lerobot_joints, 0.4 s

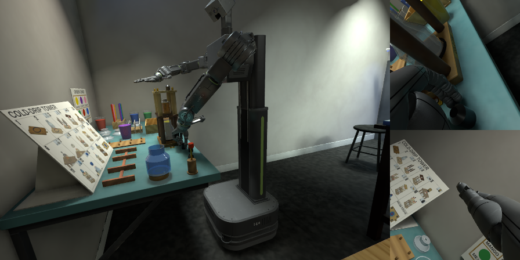R joints 88 74 -99 125 33 -27 57, 526 -197 1035, 41 23 -88, 77 43 47, 25, tips 47 88 62, 23 121 81, 4 129 86, -15 122 82, -33 103 71. L joints 74 56 -122 102 105 -17 -51, 403 186 760, 0 0 -100, -25 97 0, 38, tips 12 -14 104, 19 -64 105, 6 -65 105, -9 -34 55, -18 -33 50. Torso joints 743. Base. Camera 569 1002 1032, -27 -93 -24, -95 29 -7
{"right_j1.pos": 88.1, "right_j2.pos": 74.0, "right_j3.pos": -99.2, "right_j4.pos": 125.2, "right_j5.pos": 32.9, "right_j6.pos": -27.1, "right_j7.pos": 56.8, "right_grip.pos": 31, "right_thumb_x.pos": 47.0, "right_thumb_y.pos": 87.5, "right_thumb_z.pos": 62.0, "right_index_x.pos": 22.9, "right_index_y.pos": 121.1, "right_index_z.pos": 81.1, "right_middle_x.pos": 4.0, "right_middle_y.pos": 128.8, "right_middle_z.pos": 85.6, "right_ring_x.pos": -14.5, "right_ring_y.pos": 121.9, "right_ring_z.pos": 81.7, "right_little_x.pos": -33.3, "right_little_y.pos": 103.0, "right_little_z.pos": 71.1, "left_j1.pos": 74.0, "left_j2.pos": 55.6, "left_j3.pos": -121.6, "left_j4.pos": 102.0, "left_j5.pos": 105.1, "left_j6.pos": -17.4, "left_j7.pos": -51.2, "left_grip.pos": 47, "left_thumb_x.pos": 12.0, "left_thumb_y.pos": -13.8, "left_thumb_z.pos": 104.5, "left_index_x.pos": 19.3, "left_index_y.pos": -64.3, "left_index_z.pos": 105.3, "left_middle_x.pos": 5.6, "left_middle_y.pos": -64.7, "left_middle_z.pos": 105.2, "left_ring_x.pos": -8.6, "left_ring_y.pos": -34.0, "left_ring_z.pos": 55.4, "left_little_x.pos": -17.6, "left_little_y.pos": -33.1, "left_little_z.pos": 49.7, "t1.pos": 743.0, "forward.pos": 0.0, "left.pos": 0.0, "turn_left.pos": 0.0}

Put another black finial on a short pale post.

{"right_j1.pos": 88.1, "right_j2.pos": 74.0, "right_j3.pos": -99.3, "right_j4.pos": 125.2, "right_j5.pos": 32.9, "right_j6.pos": -27.1, "right_j7.pos": 56.8, "right_grip.pos": 31, "right_thumb_x.pos": 47.0, "right_thumb_y.pos": 87.4, "right_thumb_z.pos": 62.7, "right_index_x.pos": 23.1, "right_index_y.pos": 122.2, "right_index_z.pos": 80.1, "right_middle_x.pos": 3.9, "right_middle_y.pos": 129.3, "right_middle_z.pos": 85.2, "right_ring_x.pos": -14.5, "right_ring_y.pos": 121.9, "right_ring_z.pos": 81.6, "right_little_x.pos": -33.3, "right_little_y.pos": 103.0, "right_little_z.pos": 71.1, "left_j1.pos": 74.0, "left_j2.pos": 55.6, "left_j3.pos": -121.6, "left_j4.pos": 102.0, "left_j5.pos": 105.1, "left_j6.pos": -17.4, "left_j7.pos": -51.3, "left_grip.pos": 34, "left_thumb_x.pos": 12.8, "left_thumb_y.pos": -19.8, "left_thumb_z.pos": 104.5, "left_index_x.pos": 20.2, "left_index_y.pos": -58.4, "left_index_z.pos": 105.3, "left_middle_x.pos": 5.6, "left_middle_y.pos": -58.5, "left_middle_z.pos": 105.2, "left_ring_x.pos": -8.7, "left_ring_y.pos": -34.3, "left_ring_z.pos": 54.5, "left_little_x.pos": -17.4, "left_little_y.pos": -33.1, "left_little_z.pos": 49.8, "t1.pos": 743.0, "forward.pos": 0.0, "left.pos": 0.2, "turn_left.pos": 0.0}
